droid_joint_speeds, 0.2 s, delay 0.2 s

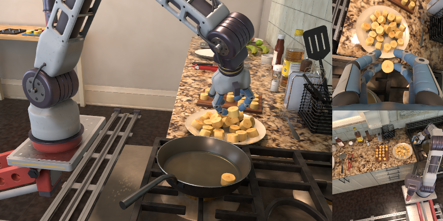R joints 20 24 98 37 67 -52, 838 -51 1077, 14 54 -83, 95 17 27, 26, tips 18 -21 147, 18 21 146, -18 21 147, -18 -22 147. Torso joints 397. Base. Camera 742 -868 1398, -10 91 -40, 99 12 3

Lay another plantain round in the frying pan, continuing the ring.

[0.43, 0.08, -0.07, 0.11, -0.01, -0.27, 0.79, 0.000, 0.000, 0.000, 0.000, 0.000, 0.000, 0.000, 0.000, 0.000, 0.000, 0.006, 0.001, 0.000, 0.000, 0.000, 0.00]
